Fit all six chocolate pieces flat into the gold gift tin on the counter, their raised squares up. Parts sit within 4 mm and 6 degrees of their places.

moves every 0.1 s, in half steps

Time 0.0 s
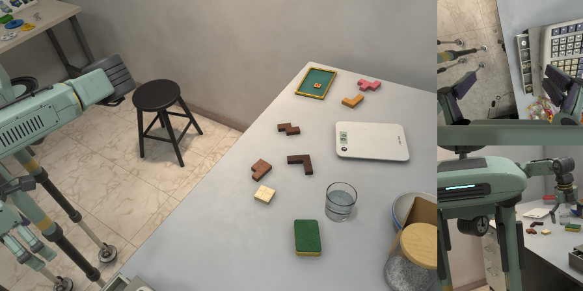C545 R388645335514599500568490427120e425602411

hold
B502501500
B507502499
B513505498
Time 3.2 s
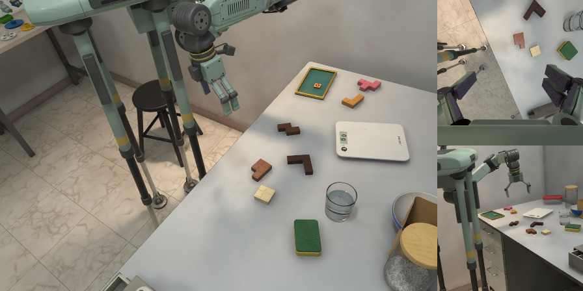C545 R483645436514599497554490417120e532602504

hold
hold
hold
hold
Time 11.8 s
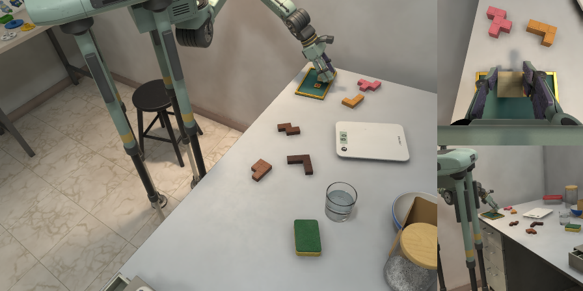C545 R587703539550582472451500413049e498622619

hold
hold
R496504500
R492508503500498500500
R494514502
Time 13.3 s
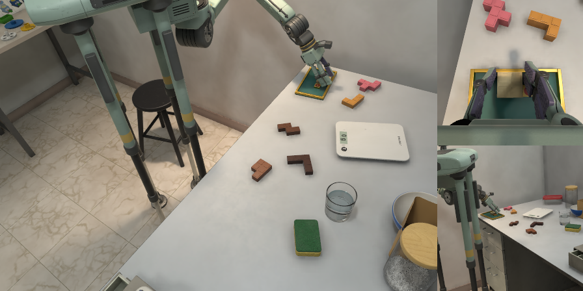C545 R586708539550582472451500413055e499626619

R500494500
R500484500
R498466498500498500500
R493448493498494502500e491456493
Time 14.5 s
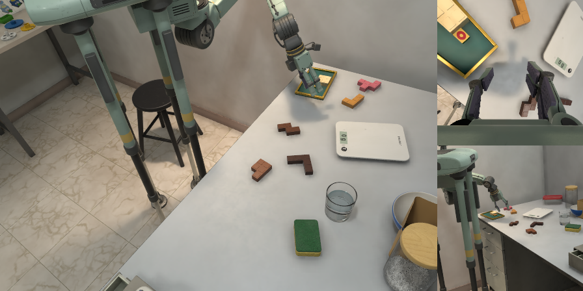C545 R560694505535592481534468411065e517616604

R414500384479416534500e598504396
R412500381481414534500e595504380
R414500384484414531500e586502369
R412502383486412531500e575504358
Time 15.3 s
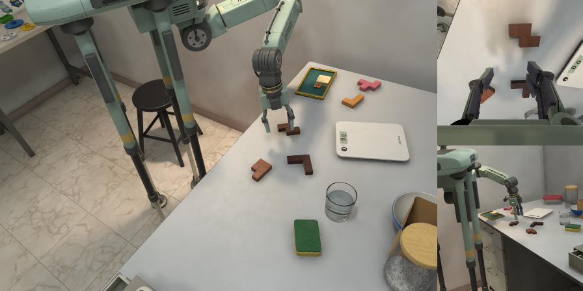C545 R527695460513599493599487504065e546617549

R415520386500412522500e506518349
R419532392501418518500e495524358
R433538411503432514500
R451536436503448510500
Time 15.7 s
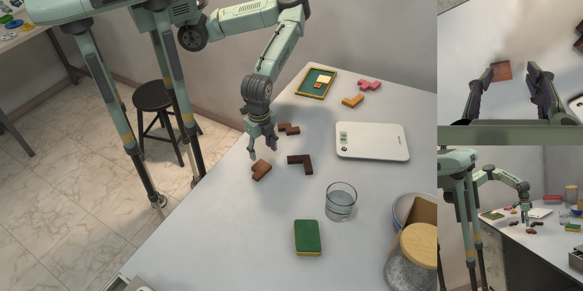C545 R510701437502600500580498560065e546622520

R473524464500470506500
R489514485498486504500
R498504496
hold
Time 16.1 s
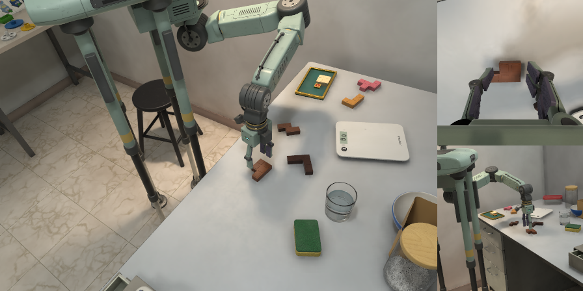C545 R507704434500600500573500568065e545625514

hold
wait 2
R500508500500496500500
R500518500500494498500
R500524500
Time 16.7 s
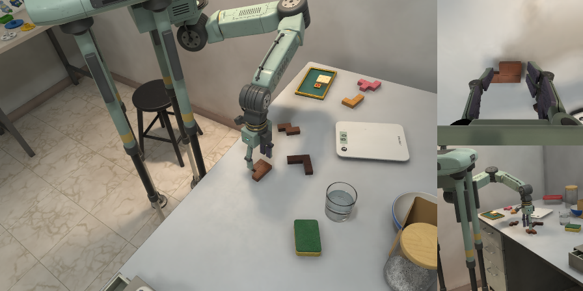C545 R507706434500600500572500570065e545626514

R500524500500498500500
R502520500
R502512500500500500479e500500498
R500506500
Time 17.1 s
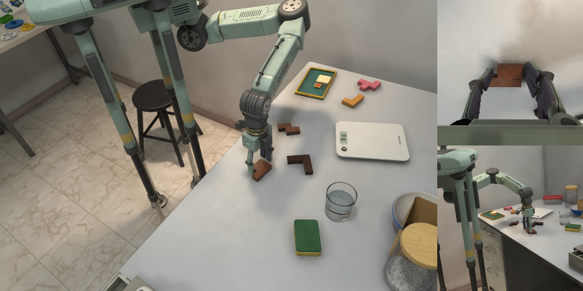C545 R508710434500600500571500570064e545627513

hold
hold
hold
hold
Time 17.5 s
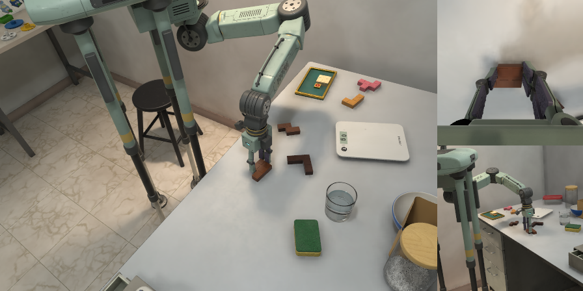C545 R507710434500600500571500570049e545627513

R500496500500500500495
R500486500
R502464506
R509444513500504500500
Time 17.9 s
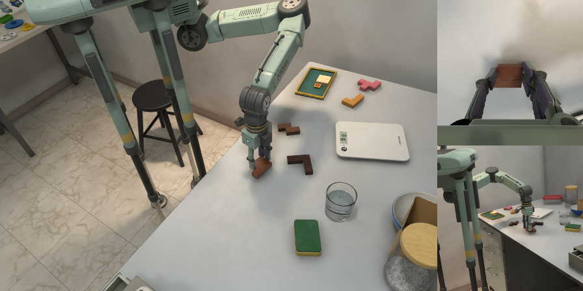C545 R508705435500600500571500570049e545626514

R525432536500510500500e504462552
R543432561500518500500e509462584
R559448586500526500500e511474609
R573466605502532500500e508488628
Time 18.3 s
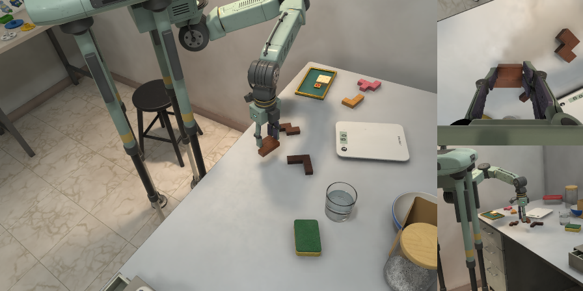C545 R517693448500600499581500559049e547619530

R579486614502534500500e501498636
R582496618502536500500e493510641
R580500618502536500500e485518638
R582502618502536500500e475518634
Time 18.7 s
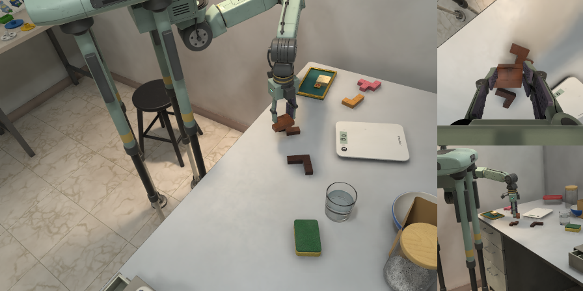C545 R533692472500600499593500537049e546621559

R579500614502534500500e466516623
R582500618502536500500e455514620
R578500616500536500500e451516608
R580502618500536500500e446516601
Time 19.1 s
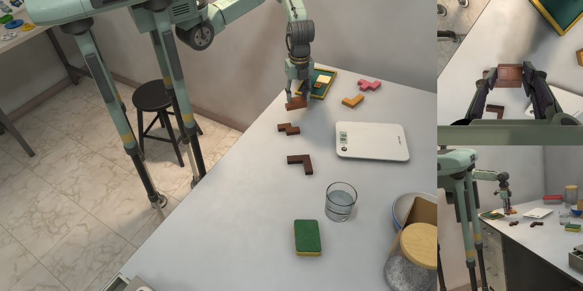C545 R550692496499600499599501513049e537624583

R580500616502534500500e447518589
R582500616502536498500e448518574
R580500616502536498500e449516566
R582500618500536500500e454514554
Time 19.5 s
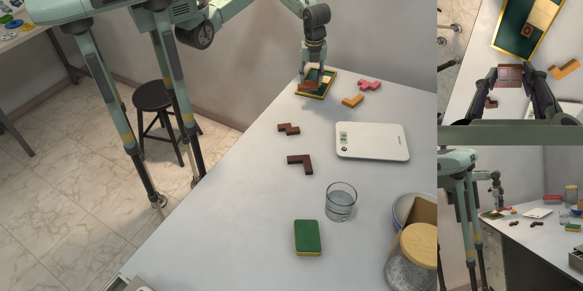C545 R566692520500600499599500488049e526628599

R580504616500536500500e461518543
R579512614502536500500e469522535
R579524612502534498500e476526526
R575534604502532498500e482524520
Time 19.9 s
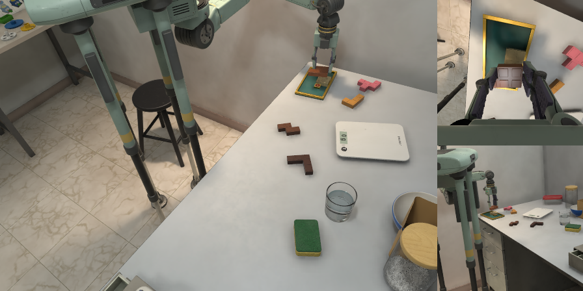C545 R582695543499600499594501465049e519632607

R561540589502528498500e491524511
R543534563500520498500e494518506
R525524534500512498500e496514504
R513512513
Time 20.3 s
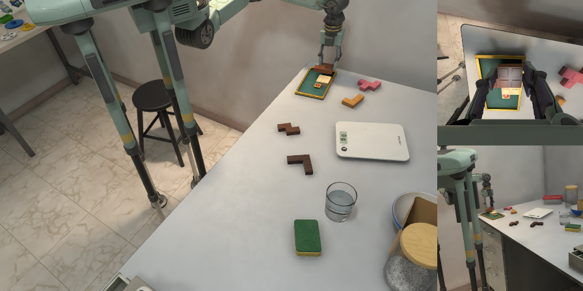C545 R590702555500600499588500453049e517637609

R504504502
hold
hold
R500500500
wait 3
R500504500500502500500
R498510500500504500500
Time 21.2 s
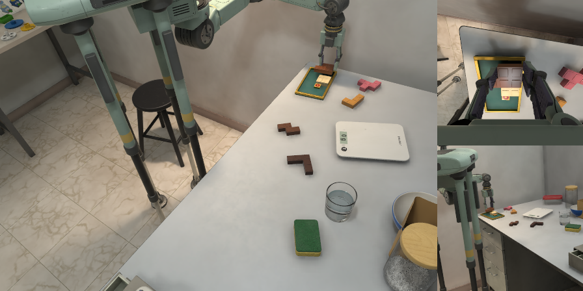C545 R590702555500600500588500452049e518637609

R498516500
R500518502
R500518500
R500516500
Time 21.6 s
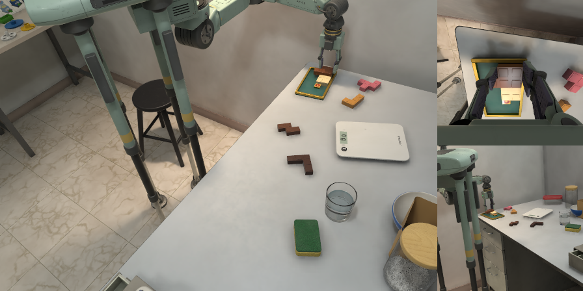C545 R590706555500600500587500451049e517639609

R502514498
R504510496
R504508496
R502506498502500500510
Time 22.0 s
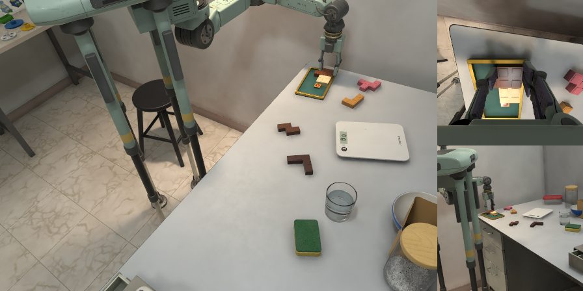C545 R590708555500600500587500451049e518641609

R500504500500500500506
hold
hold
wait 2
R500494500
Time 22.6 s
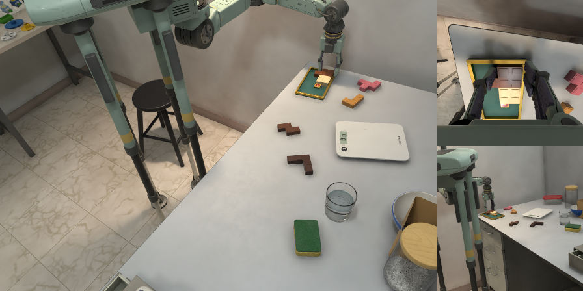C545 R590709555500600500587500451055e518641609

R500486500
R504468494500496500500
R507458481500486500535e513470487
R516460451500466500500
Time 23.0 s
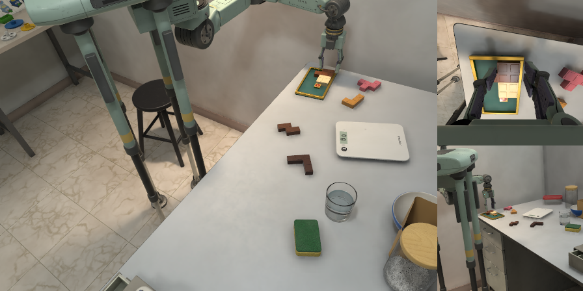C545 R591703553500600499589500455057e519638608

R524474420502444500500
R533490389500424502500e568494428
R542498368500410500500e577494410
R545506360500402500500e576496396
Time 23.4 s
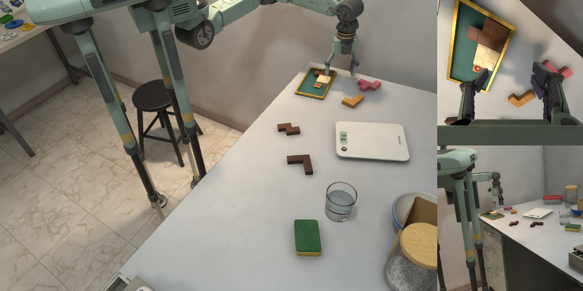C545 R597700533499600500600501503088e532636594

R543512362500404500500e568502392
R535520385500418498500
R525522416500438498500
R514520453500462498500
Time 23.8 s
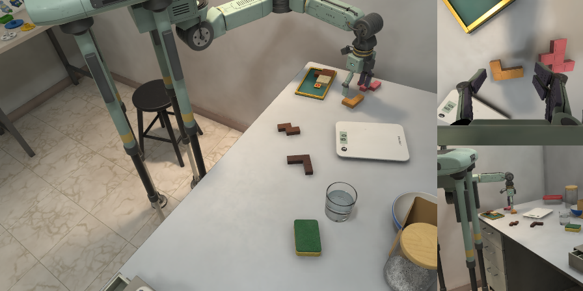C545 R605703509499600500582501557090e543637575

R508512477500482498500
R504506496
R500502498498500500500
hold
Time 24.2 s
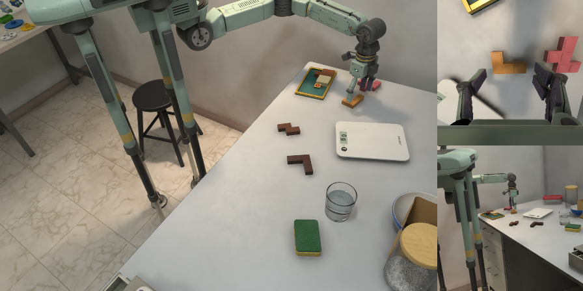C545 R606705506500600500577500563090e544638572

hold
hold
R500508500500496500500
R500516500500494500500
R500524500500494500500
